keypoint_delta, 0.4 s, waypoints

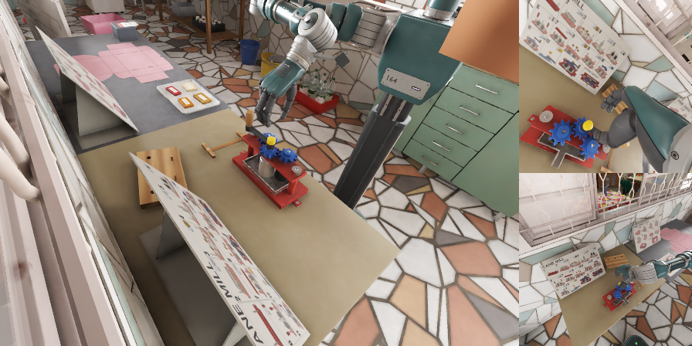R 80 356 566, -1 100 -1, -79 -1 -62, 45, tips 15 17 125, 24 76 126, 7 77 126, -10 40 62, -22 40 56. Base. Camera 592, 8 71 70, 99 -11 0

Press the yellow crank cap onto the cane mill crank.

R501473500496500497503500503t500500500i500500500m500500500r500500503l500500502 B500500500
